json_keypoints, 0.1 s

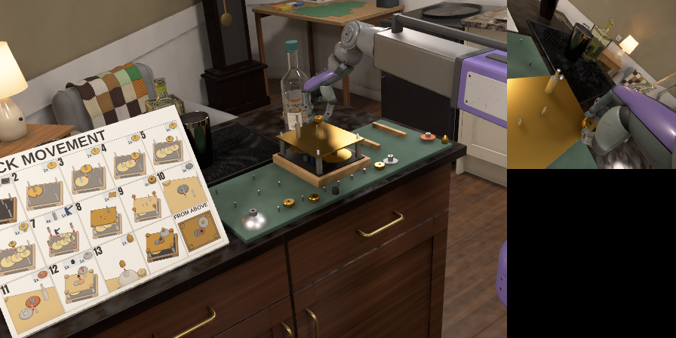R 786 262 102, -1 0 -100, 66 75 -1, 18, tips 15 31 121, 23 64 122, 6 64 123, -8 31 75, -17 32 66. Base. Camera -411 626 599, 88 -13 -45, -21 -97 -12
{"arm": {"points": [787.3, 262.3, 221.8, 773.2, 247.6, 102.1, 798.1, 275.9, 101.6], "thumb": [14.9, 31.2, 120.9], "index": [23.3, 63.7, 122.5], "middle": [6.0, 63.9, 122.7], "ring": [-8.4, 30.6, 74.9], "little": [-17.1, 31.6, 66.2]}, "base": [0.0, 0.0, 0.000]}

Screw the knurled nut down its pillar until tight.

{"arm": {"points": [786.6, 263.2, 222.5, 775.3, 259.6, 102.6, 796.4, 266.7, 102.5], "thumb": [17.9, 47.2, 115.9], "index": [22.4, 56.6, 120.6], "middle": [6.0, 54.9, 118.6], "ring": [-8.5, 29.8, 71.8], "little": [-16.1, 30.5, 62.2]}}
